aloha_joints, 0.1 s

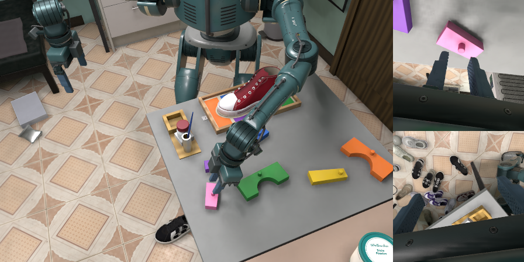R joints 119 62 -102 95 -75 102 -61, 449 -351 980, 0 0 -100, -100 -7 0, 110. L joints 88 16 -97 46 107 -68 -39, 648 102 800, 13 -30 -94, 92 40 -1, 30. Torso joints 268. Base. Camera 1136 192 1647, -61 -17 -77, -19 98 -6
[1.540, 0.281, -1.699, 0.804, 1.862, -1.191, -0.688, 0.27, 2.080, 1.086, -1.781, 1.658, -1.313, 1.787, -1.068, 1.00, 0.268, 0.000, 0.000, 0.000]

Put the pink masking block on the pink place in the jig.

[1.533, 0.272, -1.690, 0.779, 1.864, -1.186, -0.707, 0.27, 2.080, 1.085, -1.781, 1.657, -1.313, 1.787, -1.069, 1.00, 0.268, 0.000, 0.000, 0.000]
